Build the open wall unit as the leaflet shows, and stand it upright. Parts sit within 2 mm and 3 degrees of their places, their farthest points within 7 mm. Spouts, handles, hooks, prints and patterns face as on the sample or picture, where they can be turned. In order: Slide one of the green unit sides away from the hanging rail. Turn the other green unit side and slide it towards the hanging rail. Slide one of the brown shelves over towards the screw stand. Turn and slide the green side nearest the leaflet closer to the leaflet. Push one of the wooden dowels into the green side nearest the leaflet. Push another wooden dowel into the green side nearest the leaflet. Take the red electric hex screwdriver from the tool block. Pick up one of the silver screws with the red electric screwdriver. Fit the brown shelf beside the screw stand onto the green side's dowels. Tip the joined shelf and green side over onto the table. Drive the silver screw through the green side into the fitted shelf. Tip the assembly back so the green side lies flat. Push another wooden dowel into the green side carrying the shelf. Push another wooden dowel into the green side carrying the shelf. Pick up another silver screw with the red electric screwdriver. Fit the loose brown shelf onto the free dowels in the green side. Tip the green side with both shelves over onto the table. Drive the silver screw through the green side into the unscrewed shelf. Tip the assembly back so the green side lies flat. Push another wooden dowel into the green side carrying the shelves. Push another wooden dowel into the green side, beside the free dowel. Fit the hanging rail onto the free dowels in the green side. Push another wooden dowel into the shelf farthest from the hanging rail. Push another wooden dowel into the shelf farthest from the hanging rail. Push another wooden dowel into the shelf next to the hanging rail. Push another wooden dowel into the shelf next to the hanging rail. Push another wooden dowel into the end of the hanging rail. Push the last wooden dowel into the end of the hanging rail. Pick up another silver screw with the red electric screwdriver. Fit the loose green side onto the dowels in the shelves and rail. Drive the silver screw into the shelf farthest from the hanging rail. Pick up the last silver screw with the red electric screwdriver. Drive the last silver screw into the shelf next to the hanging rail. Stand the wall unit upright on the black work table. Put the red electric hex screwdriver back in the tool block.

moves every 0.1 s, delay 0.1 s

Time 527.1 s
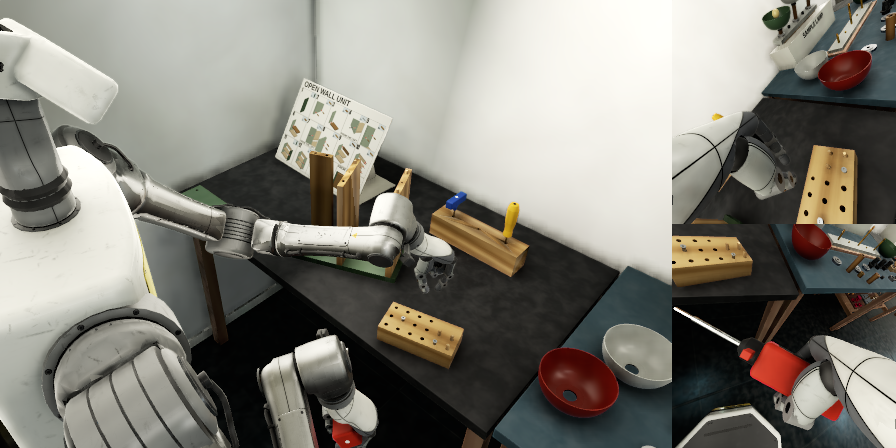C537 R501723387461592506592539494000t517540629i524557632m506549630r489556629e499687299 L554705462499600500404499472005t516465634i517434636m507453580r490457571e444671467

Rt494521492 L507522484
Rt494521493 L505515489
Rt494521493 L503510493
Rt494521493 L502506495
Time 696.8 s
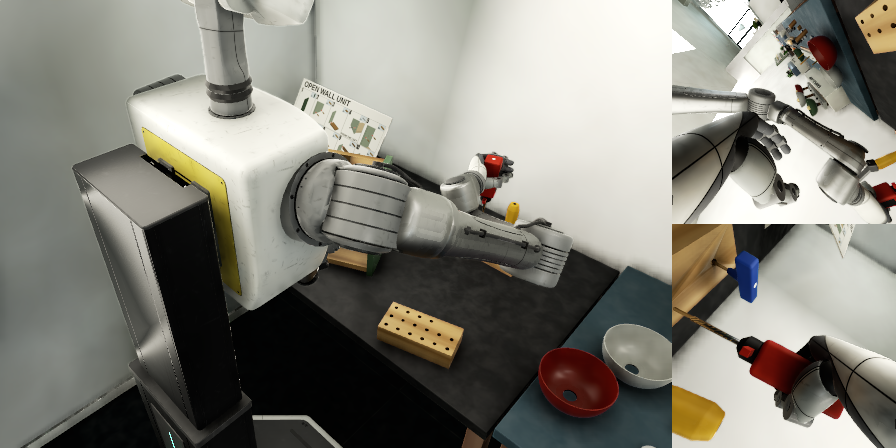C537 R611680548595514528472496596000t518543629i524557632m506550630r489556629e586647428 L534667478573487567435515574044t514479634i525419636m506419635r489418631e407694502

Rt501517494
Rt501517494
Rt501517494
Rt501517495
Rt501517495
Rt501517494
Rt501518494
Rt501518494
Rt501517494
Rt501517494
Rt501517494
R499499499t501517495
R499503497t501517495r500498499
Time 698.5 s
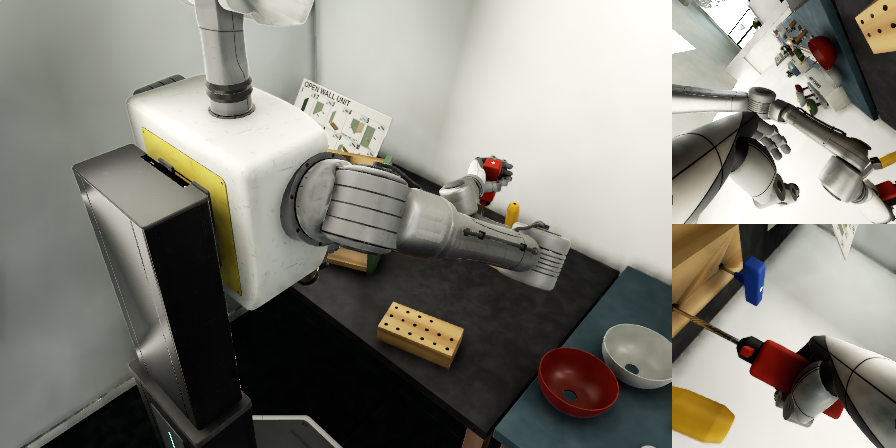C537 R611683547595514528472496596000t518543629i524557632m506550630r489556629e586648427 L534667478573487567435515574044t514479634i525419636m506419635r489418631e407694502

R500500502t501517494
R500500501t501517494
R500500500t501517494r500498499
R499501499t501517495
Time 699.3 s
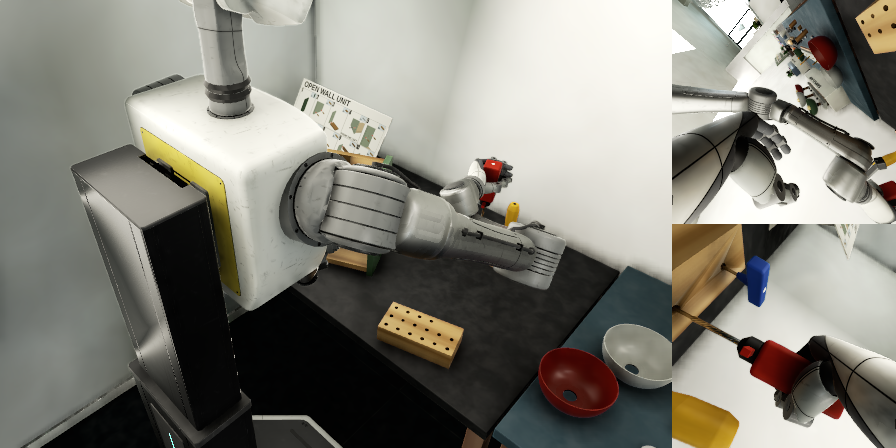C537 R611684548595515528472495596000t518543629i524557631m506550630r488557629e584649429 L534667478573487567435515574044t514479634i525419636m506419635r489418631e407693502

Rt501517494
R500506499t501517494
Rt501517494
Rt501517494
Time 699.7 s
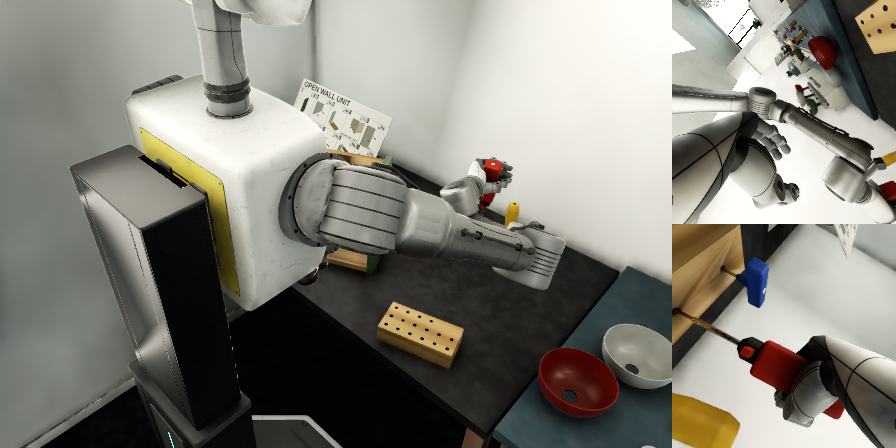C537 R611685548595516528472495596000t518543628i524557631m506550630r488557629e585649429 L534667478573487567435515574044t514479634i525419636m506419635r489418631e407693502

Rt501517494
R499501499t501517494
R499495499t501517495
R499491499t501517495
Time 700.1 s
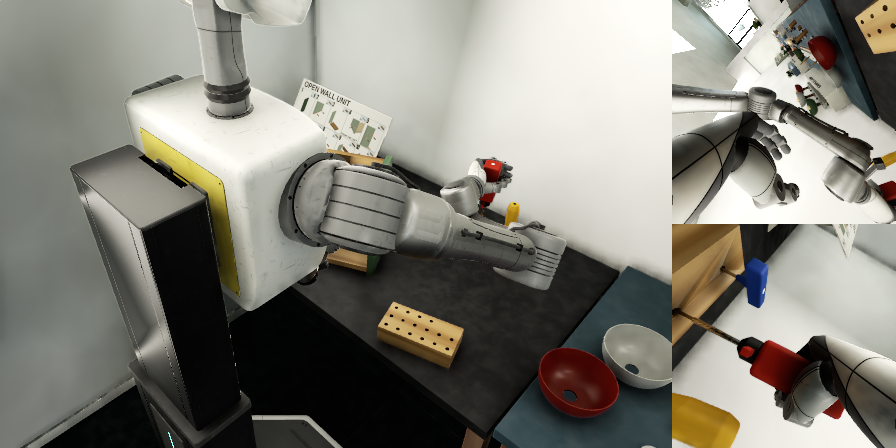C537 R611685548595516528472496596000t518543628i524557631m506550630r488557629e585649429 L534667478573487567435515574044t514479634i525419636m506419635r489418631e407693502

R499487499t501517494
R498488498t501518494
R498492498t501518494e503495502
R499495499t501517494
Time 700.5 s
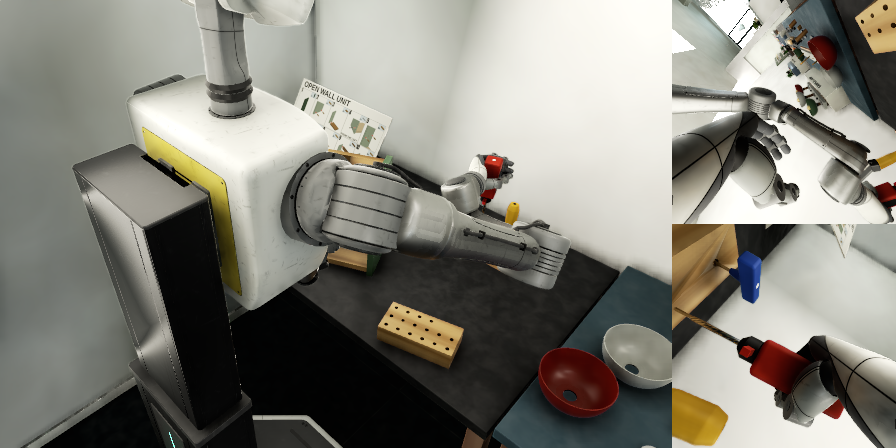C537 R611681548595514528472496596000t518543629i524557631m506550630r488557629e586647428 L534667478573487567435515574044t514479634i525419636m506419635r489418631e407694502

Rt501517494
Rt501517494
Rt501517494
Rt501517494r500498499
R497501499t501517494
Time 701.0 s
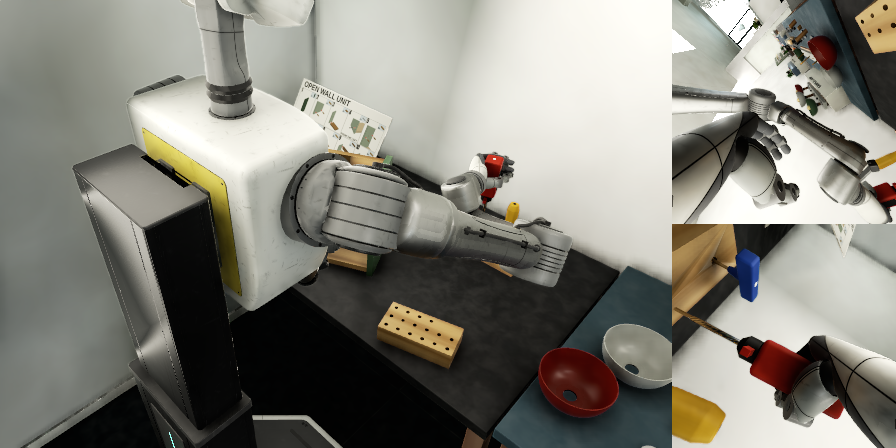C537 R611680548595514528472496596000t518543628i524557631m506550630r488557629e587647428 L534667478573487567435515574044t514479634i525419636m506419635r489418631e407694502

R496505497499500501500t501517494
R497506498t501517494r500499500
R500503500t501517494
R501501501500500501500t501517494
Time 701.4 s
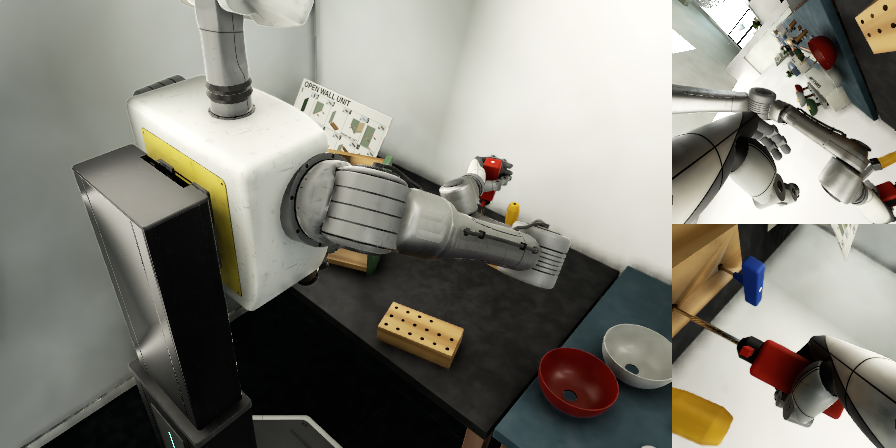C537 R610683547595514528472496596000t518544628i524557631m506550630r488557629e586648428 L534667478573487567435515574044t514479634i525419636m506419635r489418631e407694502

R501501501t501517494
R500501501t501517494
R500500501t501517494
R499500500t501517494
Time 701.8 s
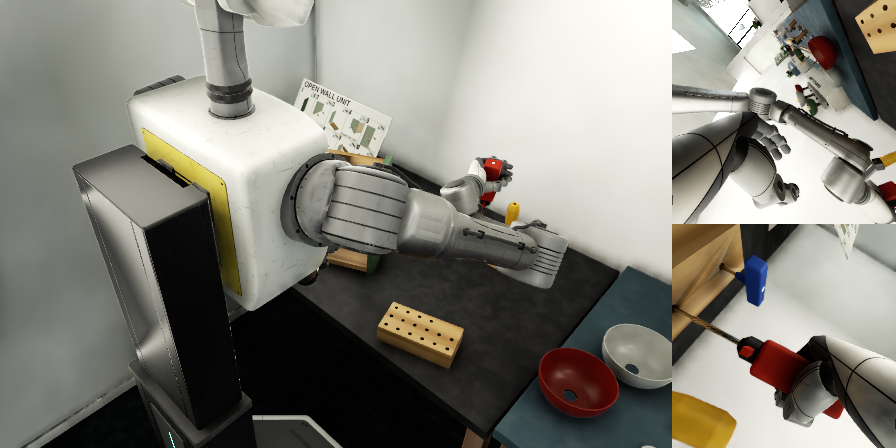C537 R611684548595515528472496596000t518544628i524557631m506550630r488557629e585648429 L534667478573487567435515574044t514479634i525419636m506419635r489418631e407694502

R499502499t501517494
R499504499t501517494
R498506499t501517494
R498507499t501517494
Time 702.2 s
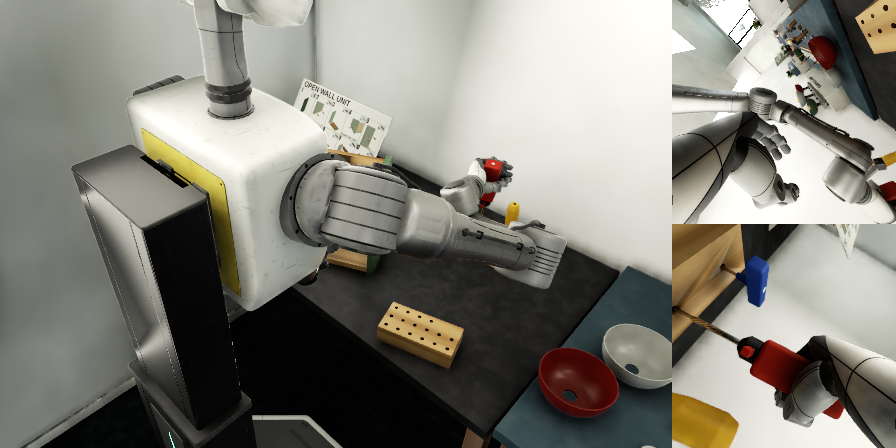C537 R611684548595515528472496596000t518544628i524557631m506550630r488557629e585649429 L534667478573487567435515574044t514479634i525419636m506419635r489418631e407694502

Rt501517494i499490497
Rt500517494
Rt500517495
Rt500517494
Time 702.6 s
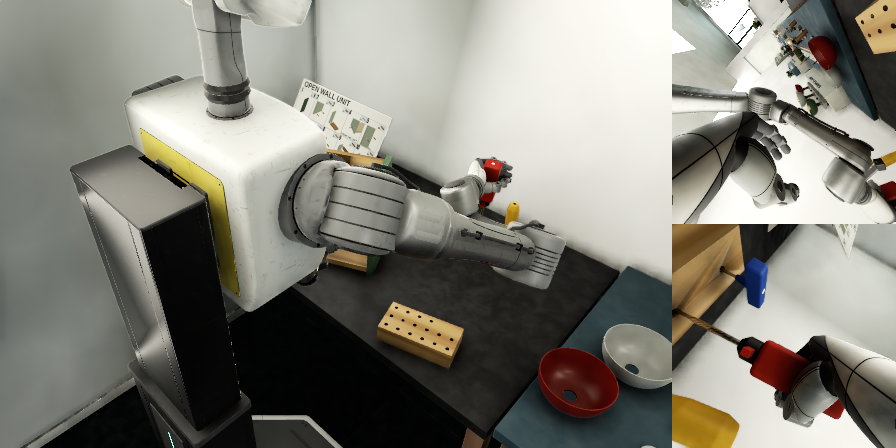C537 R611685548595517528472496596000t518543628i525558632m506550630r488557629e585649429 L534667478573487567435515574044t514479634i525419636m506419635r489418631e407694502

Rt501517494
R499504499t501517494
R499498499t501517495
R499492499t501516495
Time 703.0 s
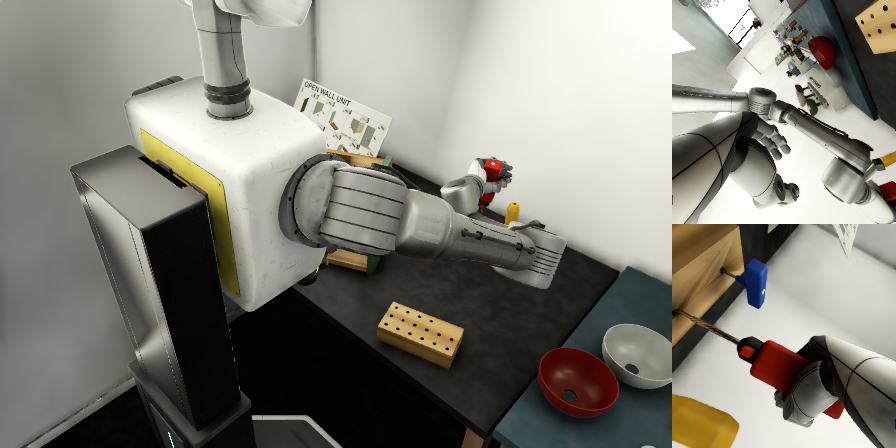C537 R611685548594517528472496596000t518543628i525558632m506550630r488557629e585649429 L534667478573487567435515574044t514479634i525419636m506419635r489418631e407694502

R499489499t501517494
R499488498t501517494
R498490498t501517494
R498493499t501517495
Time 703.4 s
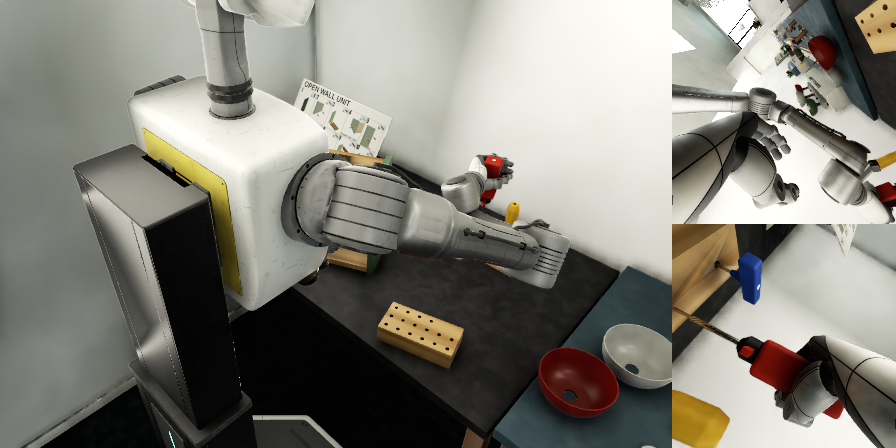C537 R611681548595515528472496596000t518543628i525558632m506550630r488557629e586648428 L534667478573487567435515574044t514479634i525419636m506419635r489418631e407694502

Rt501516495
Rt501517495
Rt501517494
Rt501517494
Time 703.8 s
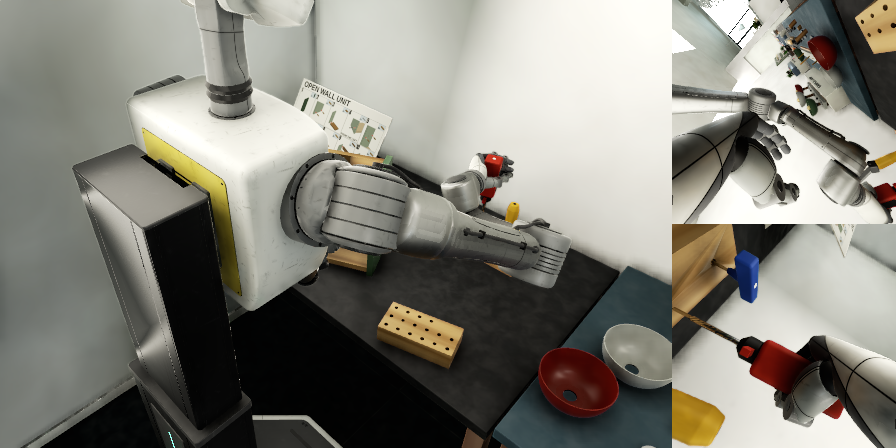C537 R611681548595515528472496596000t518543629i525558632m506550630r488557629e586648428 L534667478573487567435515574044t514479634i525419636m506419635r489418631e407694502

R498499498t501517494
R497503497t501517495e500499501
R497505496t501516495
R498504499t501517495
R500503501t501517494
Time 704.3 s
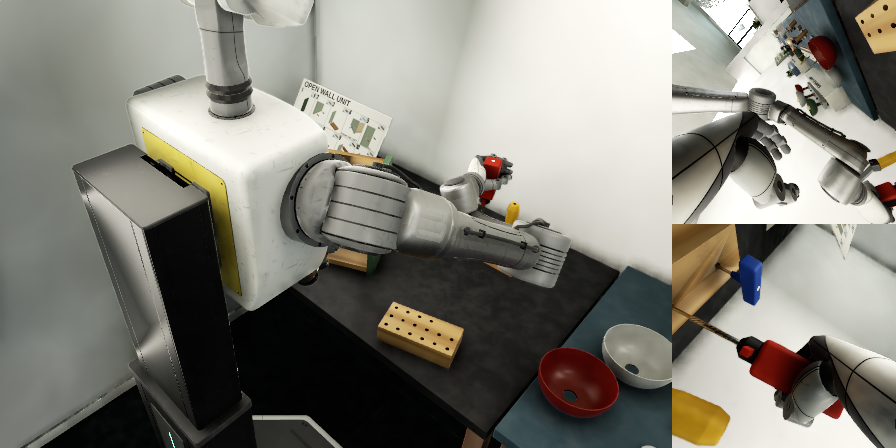C537 R610682547595515528472496596000t518543629i525558632m506550630r488557629e586648428 L534667478573487567435515574044t514479634i525419636m506419635r489418631e407694502

R501501502t501517494
R501500501t501517494i497488495
R500500501t501517495
R500500500t501516495
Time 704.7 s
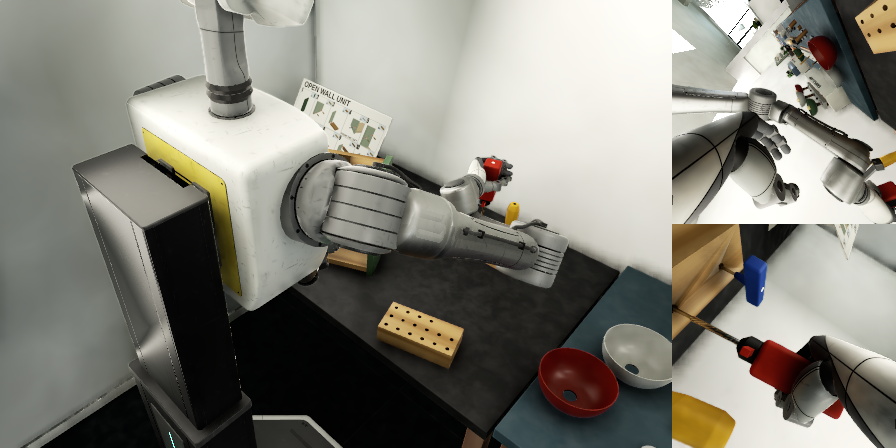C537 R611684548595515528472496596000t518543628i524558632m506550630r488557629e585648429 L534667478573487567435515574044t514479634i525419636m506419635r489418631e407694502

R499502499t501517495
R499504499t501517494
R498504499t501517494
R498506499t501517494
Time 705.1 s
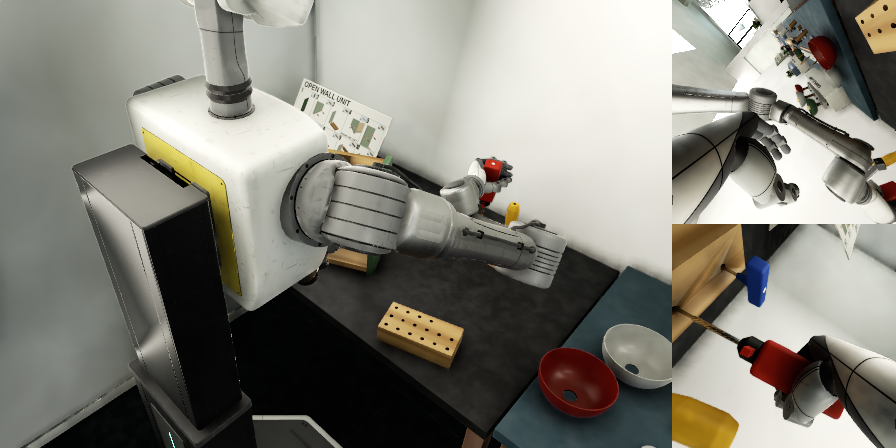C537 R611685548595515528472496596000t518543629i523557632m506550630r488557629e585649429 L534667478573487567435515574044t514479634i525419636m506419635r489418631e407694502

Rt501517495
R499506499t501517495
Rt501517494
Rt501518494
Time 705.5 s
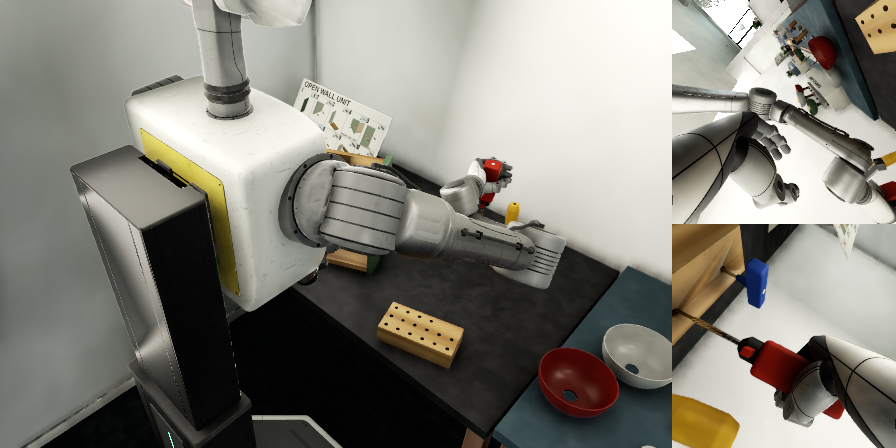C537 R611685548595516528472496596000t518543629i523557632m506550630r488557629e585649429 L534667478573487567435515574044t514479634i525419636m506419635r489418631e407694502

Rt501518494
Rt501517494
R499500499t501517494
R499494500t501517494
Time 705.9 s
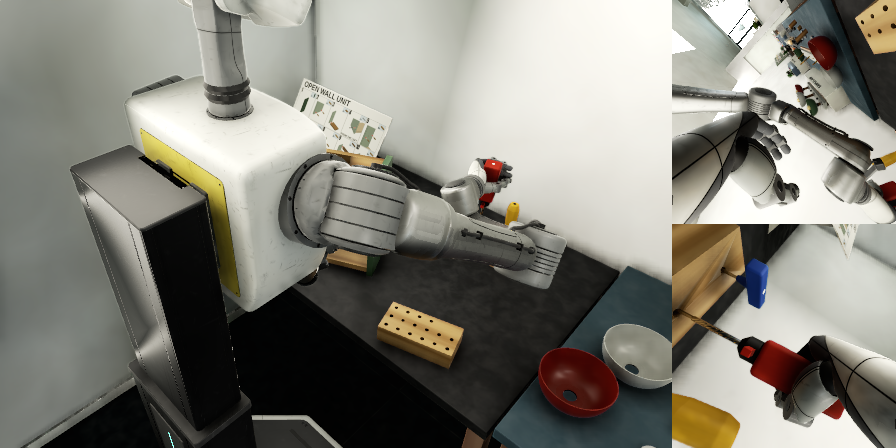C537 R611685548594517528472496596000t518543629i523557632m506550630r488557629e585649429 L534667478573487567435515574044t514479634i525419636m506419635r489418631e407694502

R499490500t500517495
R499487499t500516495
R498489498t500517494
R498492498t501517494
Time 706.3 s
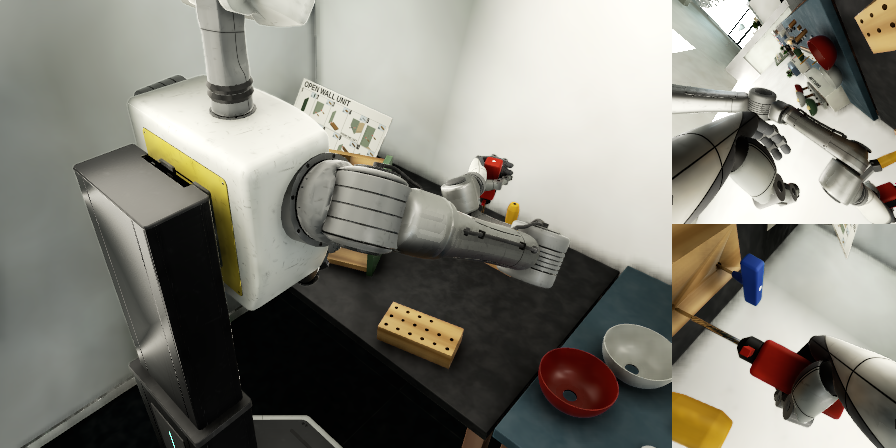C537 R611682549595516528472496596000t518543629i523557632m506550630r488557629e586648428 L534667478573487567435515574044t514479634i525419636m506419635r489418631e407694502

Rt500517494
R499498500t500517495
R499499500500500500500t500517495
Rt500517494
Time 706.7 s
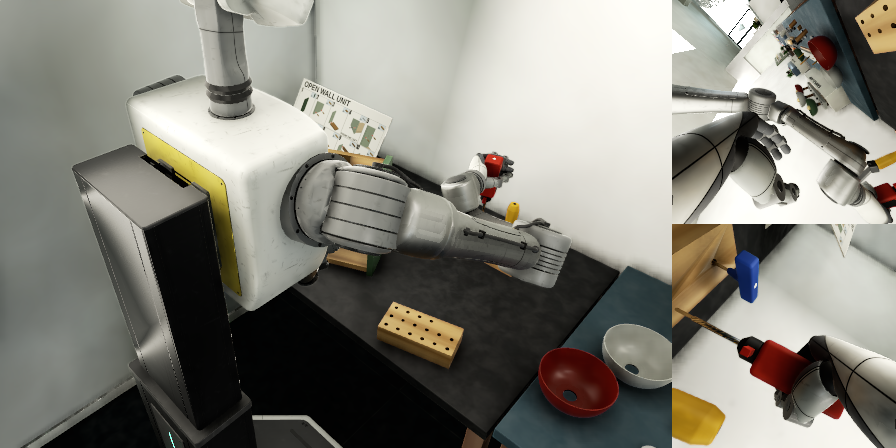C537 R611681548595515528472496596000t518543629i523557632m506550630r488557629e586647428 L534667478573487567435515574044t514479634i525419636m506419635r489418631e407694502

Rt500518494
R497501498499500501500t500517494
R496505497498500501500t500517494
R498505498t500517494
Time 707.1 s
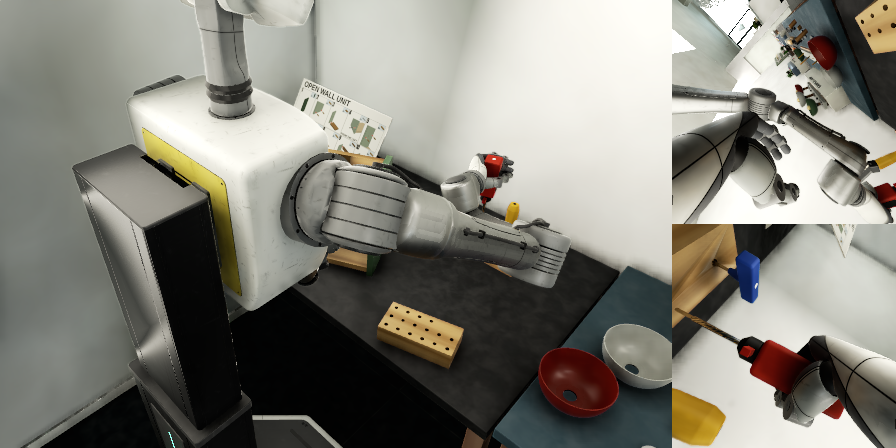C537 R611681548595515528472496596000t518543629i523557632m506550630r488557629e586648428 L534667478573487567435515574044t514479634i525419636m506419635r489418631e407694502

R500503500499500501500t500517494
R501502501t500517495
R501501502t500516495
Rt500517494
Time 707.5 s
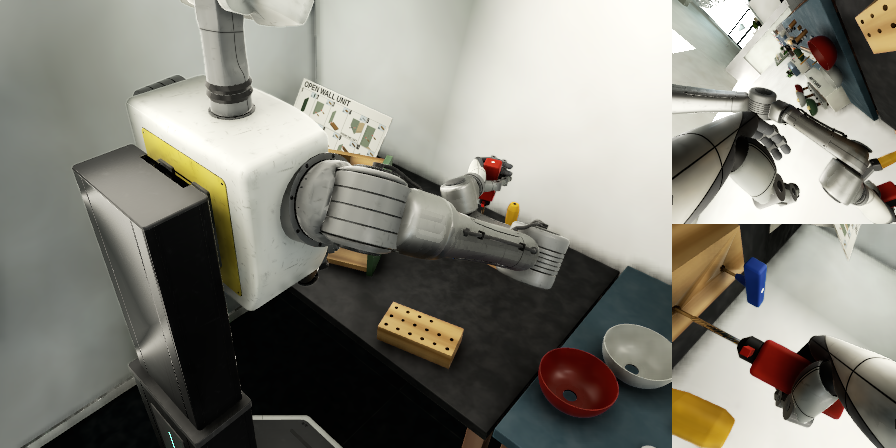C537 R611684548595516528472498596000t518543629i523557632m506550630r488557629e585648428 L534667478573487567435515574044t514479634i525419636m506419635r489418631e407694502

R499499501t500517494
R499501500t500517494e499498504
R499503499t500517494e499499503
R499504499t500517494e498502502
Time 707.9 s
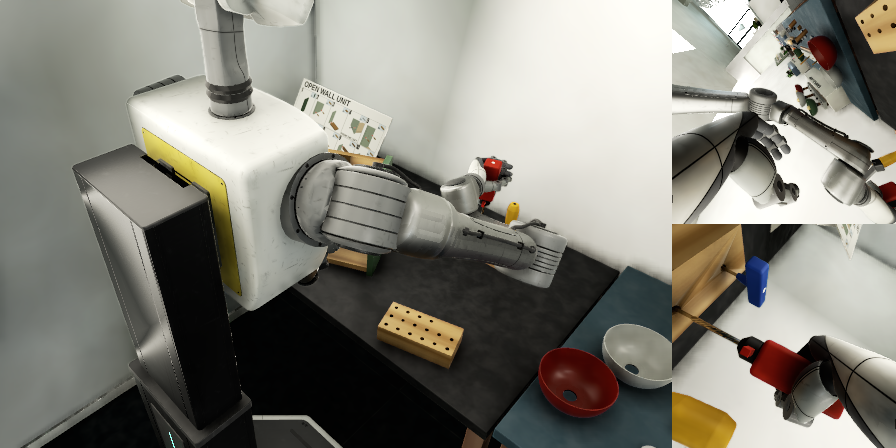C537 R611685549595516528472498596000t518543629i523557632m506550630r488557629e585648429 L534667478573487567435515574044t514479634i525419636m506419635r489418631e407694502

R498506498t499516495e497504502
R498507498t499516495e497504502
R499507499t499517494e498504502
Rt499517494e498503502
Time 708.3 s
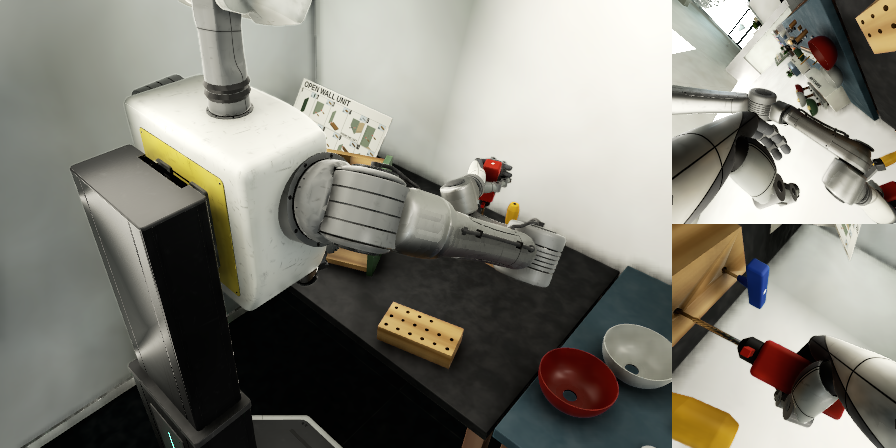C537 R611685548595517528472497596000t518543629i523557632m506550630r488557629e585648430 L534667478573487567435515574044t514479634i525419636m506419635r489418631e407693502

Rt499517494
Rt499517494
Rt499517494
R498500498501500499500t499516495
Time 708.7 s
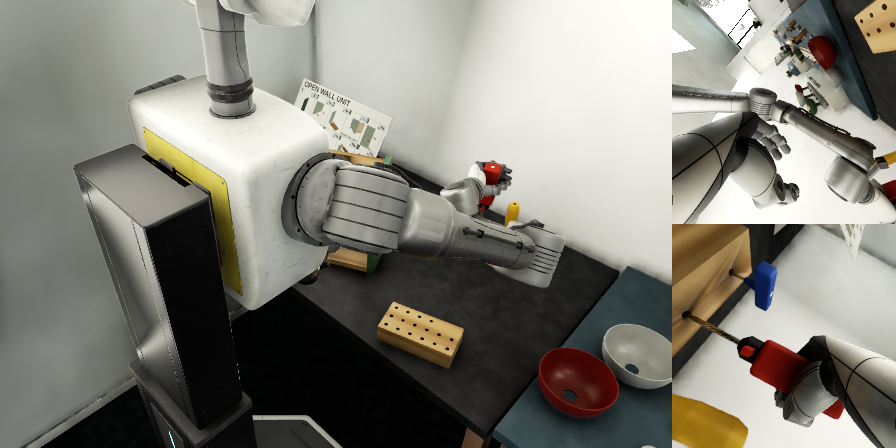C537 R611687549595517528472498596000t518543628i523557632m506550630r488557629e584649430 L534667478573487567435515574044t514479634i525419636m506419635r489418631e407694502

R499506499t499516495
R500512500t499517494
R500517500500500500500t499517494
R500518499t499517494
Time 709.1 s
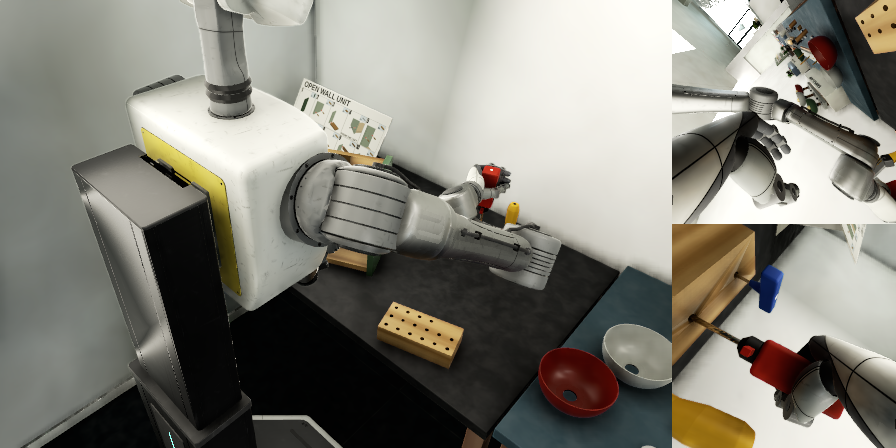C537 R611691549595515528472498596000t518543629i523557632m506550630r488557629e582652430 L534667478573487567435515574044t514479634i525419636m506419635r489418631e407694502

R499516499501500500500t499517494
R499512499t499516494
R499508500t499516494
R499505500t499516495
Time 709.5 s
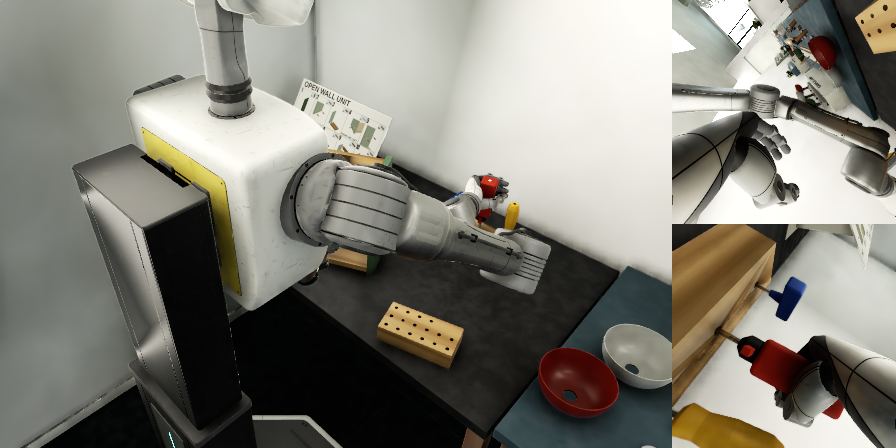C537 R611698548595515528472497596000t518544628i523557631m506550630r488557629e579655431 L534667478573487567435515574044t514479634i525419636m506419635r489418631e407694502

R500504500500500499500t499516495
Rt499516495
Rt499517494
Rt499517494
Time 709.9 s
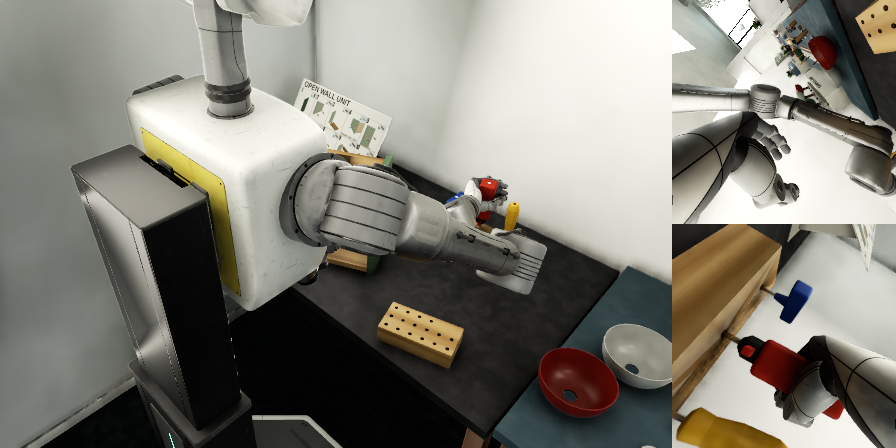C537 R611699549595514528472498596000t518543629i523557631m506550630r488557629e579655432 L534667478573487567435515574044t514479634i525419636m506419635r489418631e407694502

Rt499517494
Rt498517494
Rt498516495
R499499500500500500500t498516495
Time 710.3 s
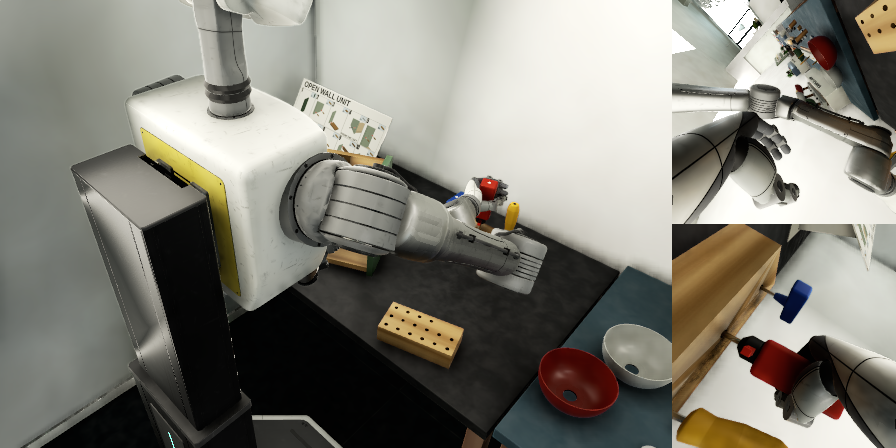C537 R611700549595515528472498596000t518543628i523557631m506550630r488557629e579655432 L534667478573487567435515574044t514479634i525419636m506419635r489418631e407694502

Rt498517495
Rt498517494
Rt498517494
R499498499500500500500t498517494
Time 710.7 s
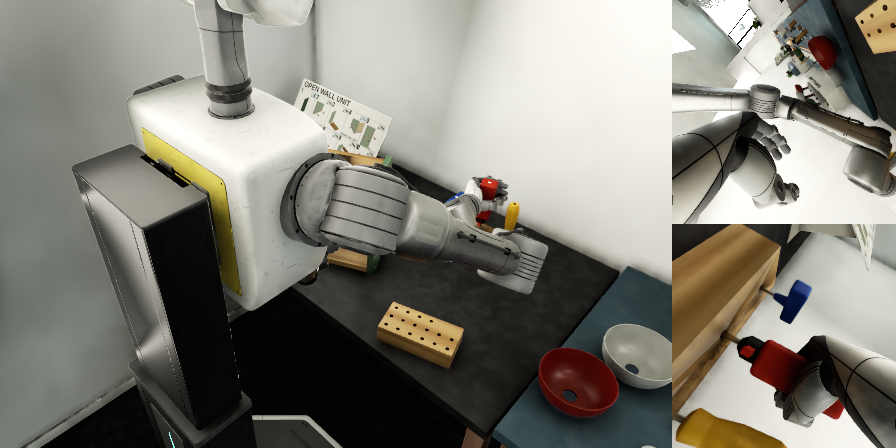C537 R611700549595516528472498596000t518543629i523557631m506549630r488557629e579655432 L534667478573487567435515574044t514479634i525419636m506419635r489418631e407694502

Rt498517494
Rt498517494
Rt498517495
Rt498516495
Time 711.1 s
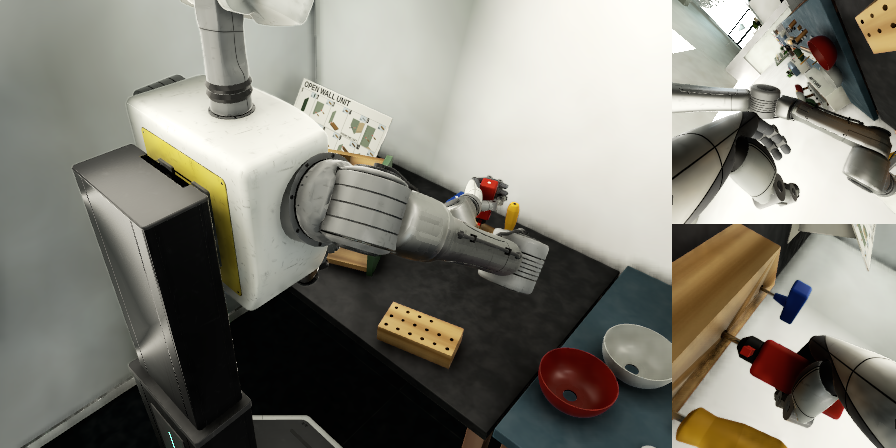C537 R611700549595516528472499596000t518543629i523557631m506549630r488557629e579655432 L534667478573487567435515574044t514479634i525419636m506419635r489418631e407694502

Rt499509497i500494498r500499500
Rt500501499i500499500m500499500r500499500
Rt500500499i500501500m500501500r500501500
Rt500501500
Rt500501500i500501500m500502500r500502500
Rt500501500m500502500
Rt499496501i500505501m501507501r500506500
Rt497487504i500514502m501515503r500514501
Rt496479504i501521502m500517503r500521501
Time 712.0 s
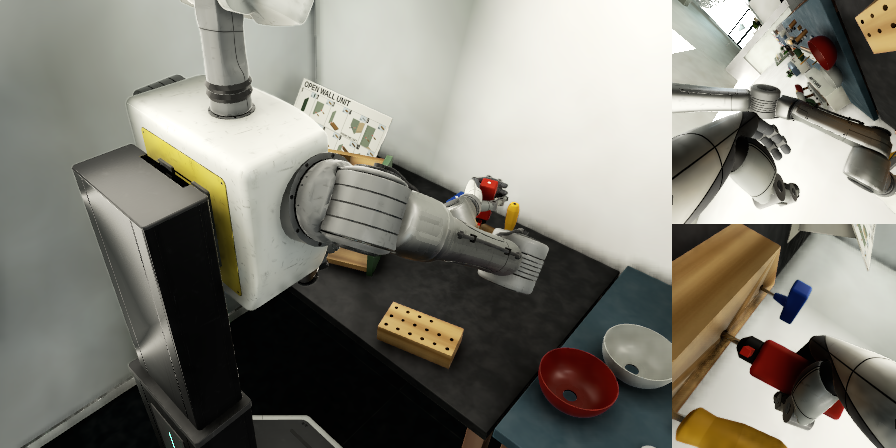C537 R611700549595516528472498596002t517539629i523562632m506553630r488560629e579655432 L534667478573487567435515574044t514479634i525419636m506419635r489418631e407694502

Rt496476503i501521502m500518503r500514501
Rt497484501i501514501m500520502r500513501
Rt498491501i501509501m500518502r500511501
Rt500498500i500503500
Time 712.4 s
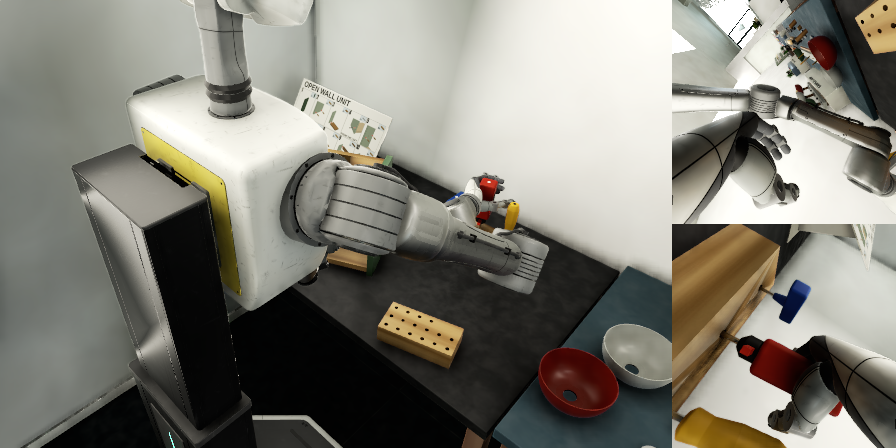C537 R611699549595516528472498596052t513513634i524586635m507577635r488581631e579655432 L534667478573487567435515574044t514479634i525419636m506419635r489418631e407694502

hold
Rt500502500i500499500
hold
R496499498501500499500
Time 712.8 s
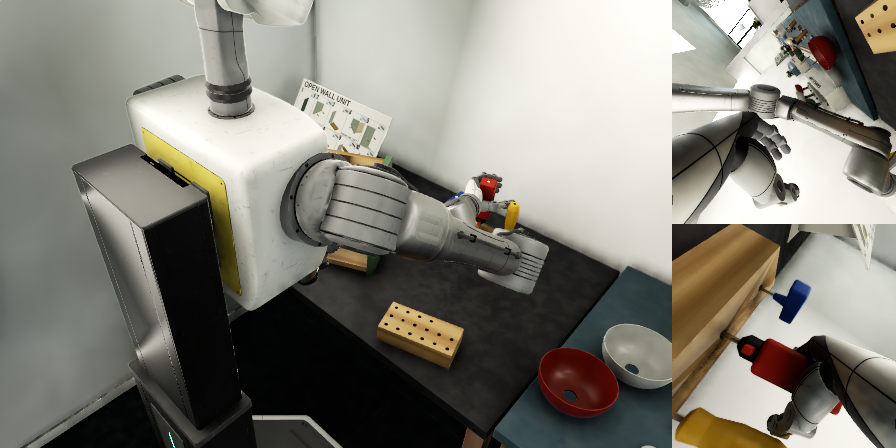C537 R611699549595516528472498596060t512512634i525589635m507588636r488589631e579655432 L534667478573487567435515574044t514479634i525419636m506419635r489418631e407694502

R488499496502501498500t500501500m500501500
R483492494
R483478494
R486464495
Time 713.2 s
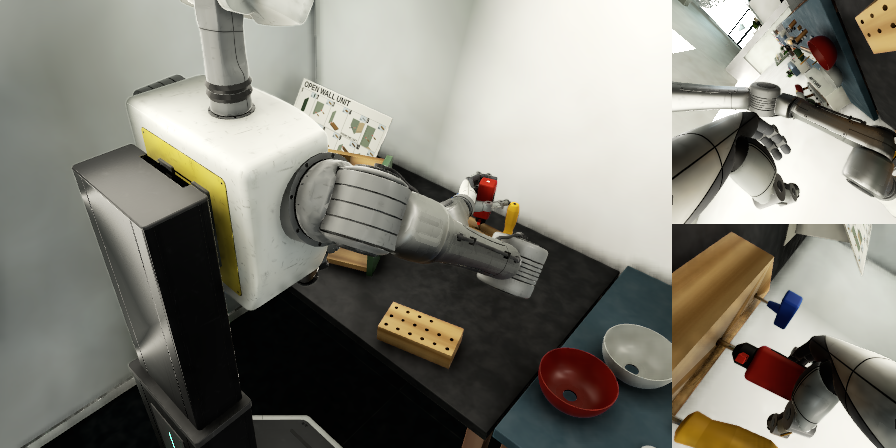C537 R607697547595514528472497596060t512513634i525589636m507589636r488589631e579656430 L534667478573487567435515574044t514479634i525419636m506419635r489418631e407694502

R489455497e514484495
R492455498e514481498
R494460498e511484499
R494467498e508487499
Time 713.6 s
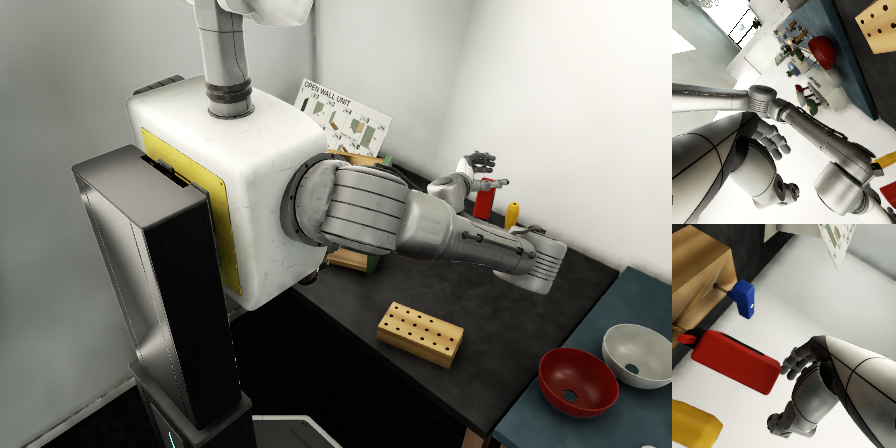C537 R602679546595514528472497596060t512513634i525589636m507589636r488589631e585650427 L534667478573487567435515574044t514479634i525419636m506419635r489418631e407694502

R495475499
R497483499
hold
R499497499
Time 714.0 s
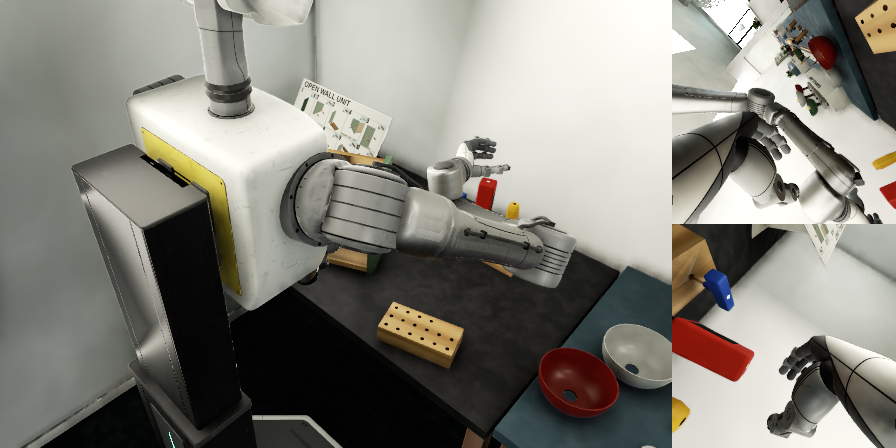C537 R601670546595514528472497596060t512513634i525589636m507589636r488589631e588646427 L534667478573487567435515574044t514479634i525419636m506419635r489418631e407694502

hold
hold
hold
hold
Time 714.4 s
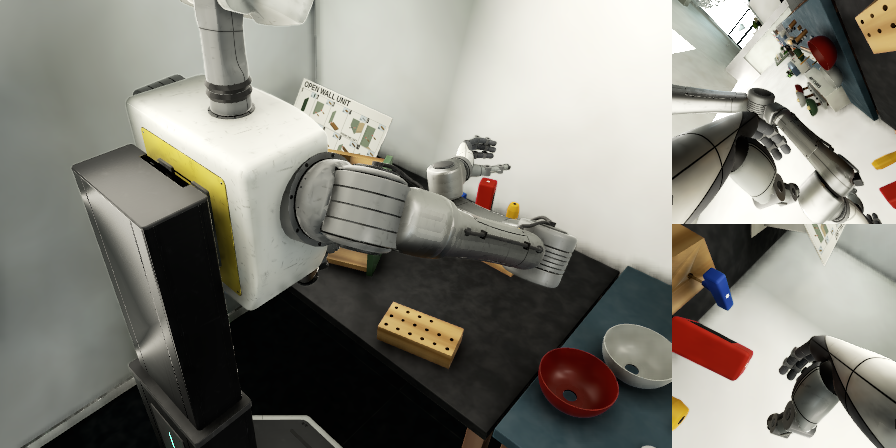C537 R601670545595514528472497596060t512513634i525589636m507589636r488589631e588646427 L534667478573487567435515574044t514479634i525419636m506419635r489418631e407694502

hold
hold
hold
hold
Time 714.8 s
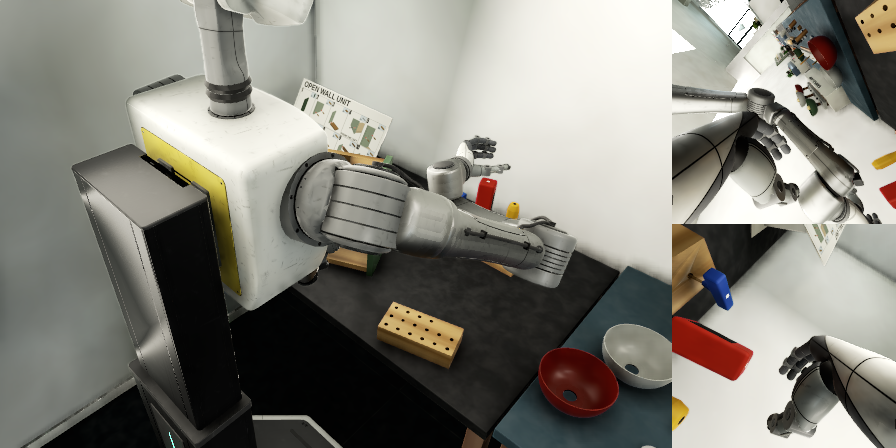C537 R601670545595514528472497596060t512513634i525589636m507589636r488589631e587646427 L534667478573487567435515574044t514479634i525419636m506419635r489418631e407694502

done
